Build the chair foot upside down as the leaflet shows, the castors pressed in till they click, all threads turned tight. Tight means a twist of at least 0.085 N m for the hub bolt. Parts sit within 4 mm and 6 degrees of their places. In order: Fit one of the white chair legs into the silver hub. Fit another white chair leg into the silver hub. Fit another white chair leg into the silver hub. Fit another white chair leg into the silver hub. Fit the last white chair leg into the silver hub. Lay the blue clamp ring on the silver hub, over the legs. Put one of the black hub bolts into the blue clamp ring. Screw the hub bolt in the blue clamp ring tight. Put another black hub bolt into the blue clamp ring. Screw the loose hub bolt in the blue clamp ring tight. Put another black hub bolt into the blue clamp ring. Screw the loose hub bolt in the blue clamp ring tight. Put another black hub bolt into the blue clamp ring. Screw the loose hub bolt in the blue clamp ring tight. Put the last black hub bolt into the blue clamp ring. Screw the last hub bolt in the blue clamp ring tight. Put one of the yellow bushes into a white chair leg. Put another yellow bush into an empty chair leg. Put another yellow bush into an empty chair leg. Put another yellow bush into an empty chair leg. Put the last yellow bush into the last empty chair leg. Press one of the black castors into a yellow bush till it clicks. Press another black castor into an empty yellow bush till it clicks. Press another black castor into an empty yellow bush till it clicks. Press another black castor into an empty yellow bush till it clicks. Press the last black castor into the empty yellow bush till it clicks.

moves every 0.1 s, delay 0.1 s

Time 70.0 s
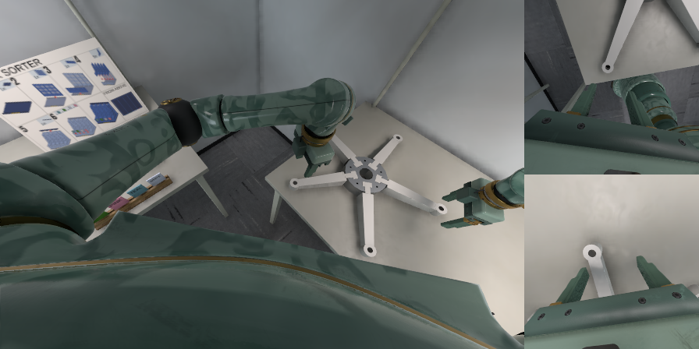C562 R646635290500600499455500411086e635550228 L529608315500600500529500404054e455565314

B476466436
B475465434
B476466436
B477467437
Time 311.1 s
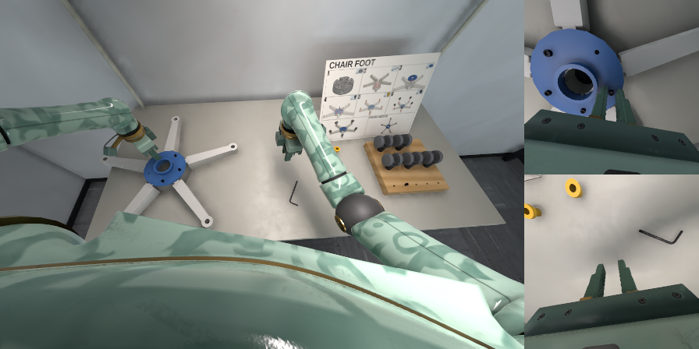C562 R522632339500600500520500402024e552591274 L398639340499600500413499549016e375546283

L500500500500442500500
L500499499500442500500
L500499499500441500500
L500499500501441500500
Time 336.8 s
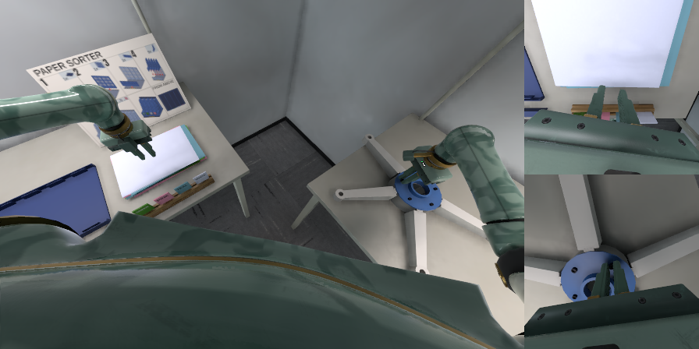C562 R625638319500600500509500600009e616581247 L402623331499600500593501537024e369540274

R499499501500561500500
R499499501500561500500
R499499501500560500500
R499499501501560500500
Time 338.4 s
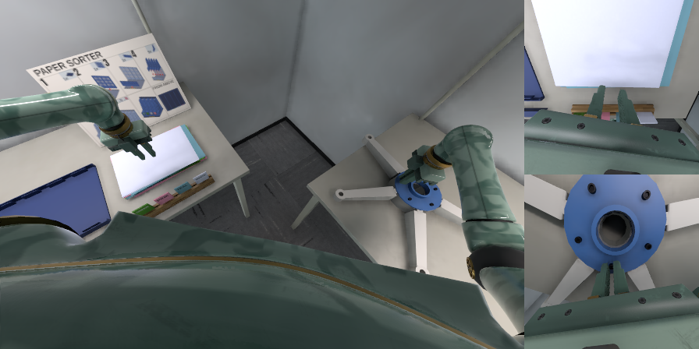C562 R625638319500600499453500412009e609588248 L402623331499600500593501537024e369540274

R500499501501524500500
R500499501500506500510
R500499501500500500507
hold
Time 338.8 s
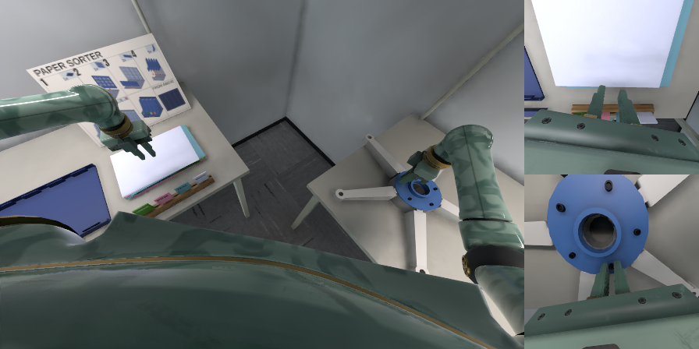C562 R625638319500600499436499423016e609588249 L402623331499600500593501537024e369540274

hold
R500499499501487500500
R500499499500464500500
R500500499500446500500
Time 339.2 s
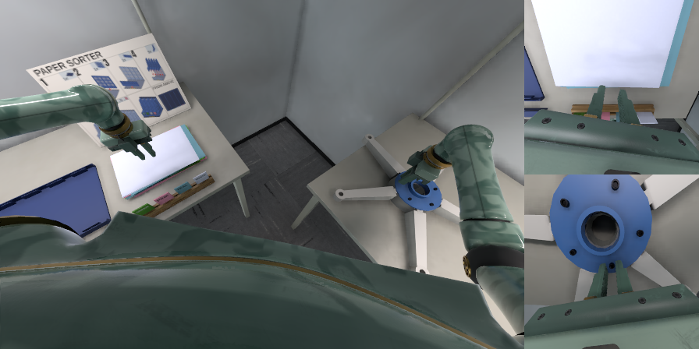C562 R625638319500600500455500410016e610587248 L402623331499600500593501537024e369540274

R501500500500440500500
R500500500500439500500
R500499499500439500500e503498499
R500500499500439500500
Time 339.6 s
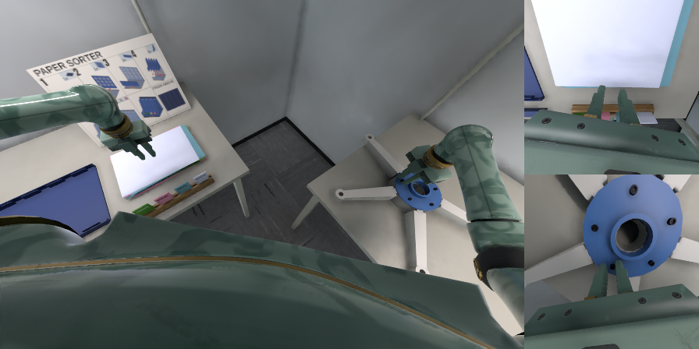C562 R625638319501600500530500405016e612586248 L402623331499600500593501537024e369540274

R500500500500439500500
R500500500500440500500
R500499499500439500500
R500499499500439500500
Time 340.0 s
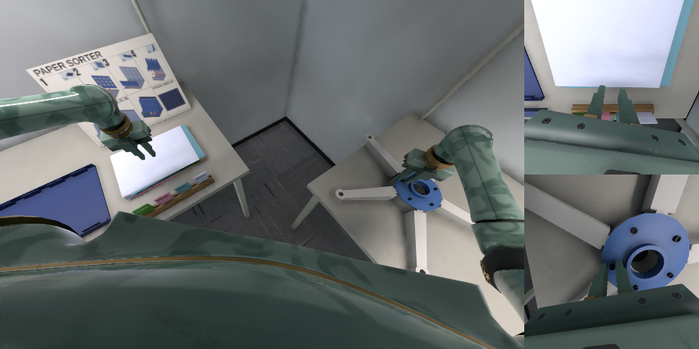C562 R625638319501600500596500473016e614584247 L402623331499600500593501537024e369540274

R500500500499439500500
R500500500499439500500e501499501
R500500500500439500500
R500499500500439501500
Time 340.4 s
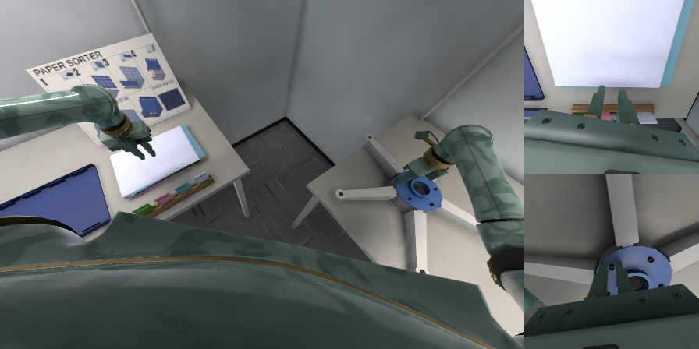C562 R625638319500600500582500558016e615583247 L402623331499600500593501537024e369539274

R500499499500439500500
R500499499500439500500
R500500499500439500500
R500500500500440500500
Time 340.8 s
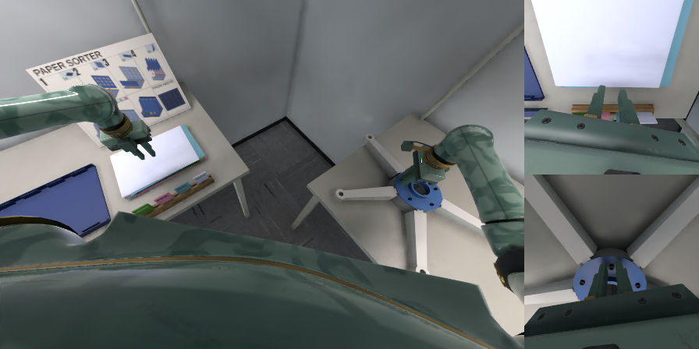C562 R625637319500600500507500600016e617581247 L402623331499600500593501537024e369539274

R500500500500440500500e499500500
R500499500500440500500
R500500499500439500500
R500500499500438500500
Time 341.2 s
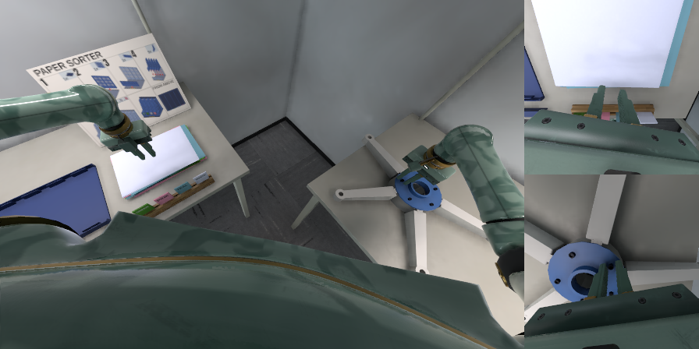C562 R625638319501600500428501569016e617581247 L402623331499600500593501537024e369540274

R500499500500439501500
R500499500500440501500
R500500500500439500500
R500500500500452500500e499501500
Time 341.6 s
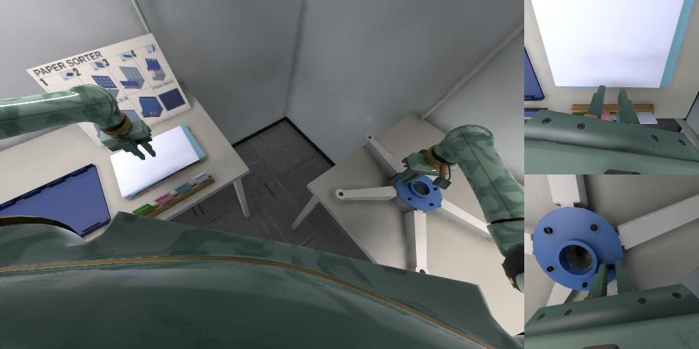C562 R625638319500600500401500488016e618579247 L402623331499600500593501537024e369540274

R500499500500476500500
hold
hold
hold
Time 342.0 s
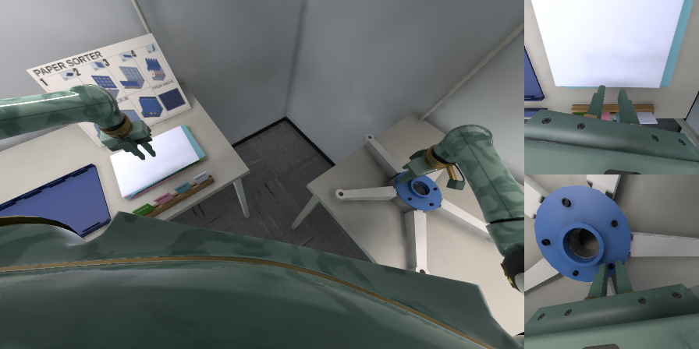C562 R625638319501600500406500467016e618580247 L402623331499600500593501537024e369540274

R500500499500500500484
hold
hold
hold
R500500500500513500500
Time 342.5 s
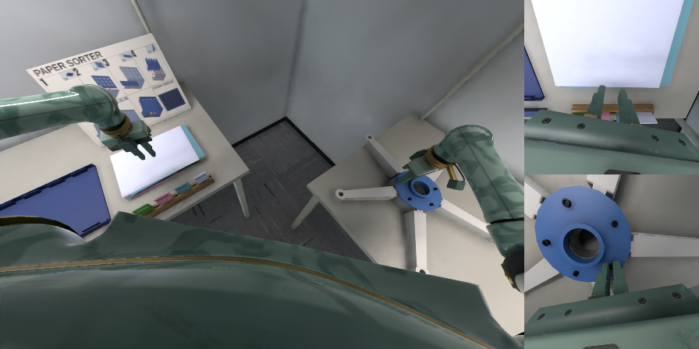C562 R625638319501600500406500467008e618580247 L402623331499600500593501537024e369540274

R500500500500537500500
R500500500501554500500
R500500500501561500500
R500500500500561500500
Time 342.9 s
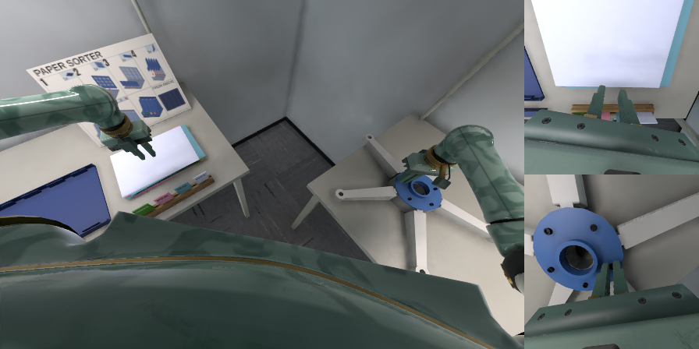C562 R625638319500600500406500533008e618580247 L402623331499600500593501537024e369540274

R500500500500560500500e496504501
R499500500500560500500
R499500500500561500500
R499500500500561500500
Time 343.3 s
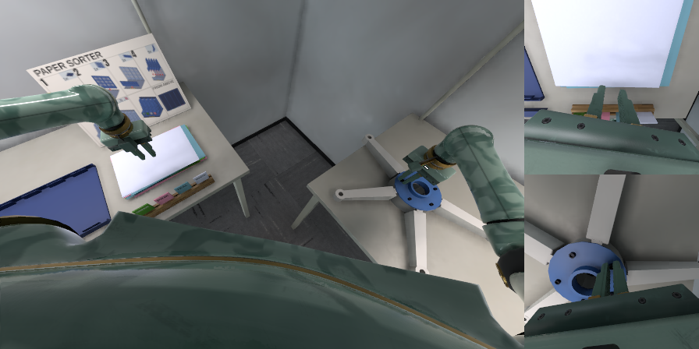C562 R625638319500600500466500594008e616581247 L402623331499600500593501537024e369540274

R499500500500561500500
R499500501500560500500
R499500501500562500500e495505501
R499500501500562500500
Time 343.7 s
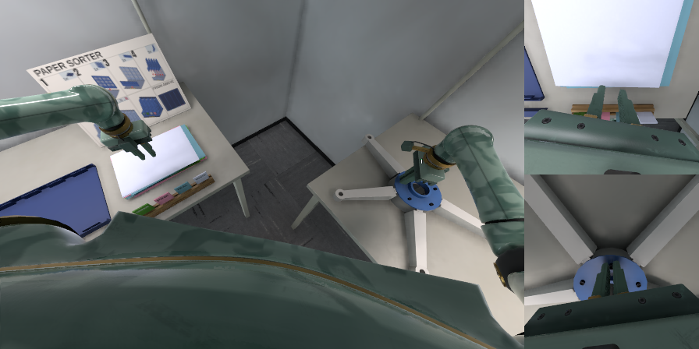C562 R625638319500600500551500586008e616582247 L402623331499600500593501537024e369540274

R499500501500561500500
R499500501501560500500
R499500501501560500500
R500500501501561500500e495505501
